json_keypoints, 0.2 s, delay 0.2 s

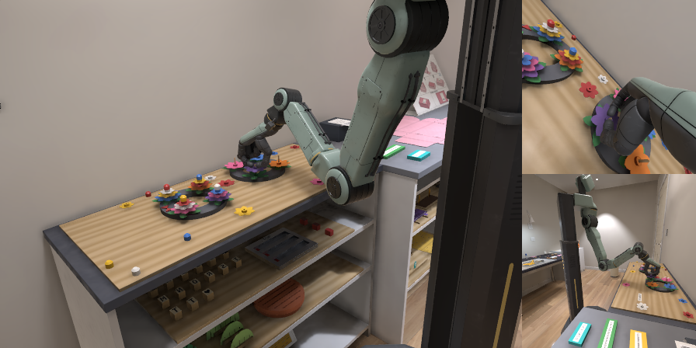R 416 -432 52, 0 0 -100, 88 -48 0, 2, tips 22 40 129, 24 69 131, 8 53 76, -13 51 68. Base. Camera 324 800 514, 6 -93 -37, -100 -4 -6
{"arm": {"points": [416.1, -432.4, 172.0, 406.4, -427.0, 52.0, 425.4, -437.4, 51.9], "thumb": [21.9, 40.3, 128.9], "index": [24.4, 68.7, 131.2], "middle": [8.2, 53.4, 76.3], "ring": [-13.3, 51.0, 67.7]}, "base": [0.0, 0.0, 0.000]}

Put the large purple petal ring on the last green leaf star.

{"arm": {"points": [415.4, -432.1, 161.7, 406.3, -427.2, 41.7, 424.0, -436.9, 41.7], "thumb": [22.5, 45.4, 126.4], "index": [25.5, 63.0, 128.5], "middle": [8.2, 53.2, 76.9], "ring": [-13.3, 51.0, 67.6]}}
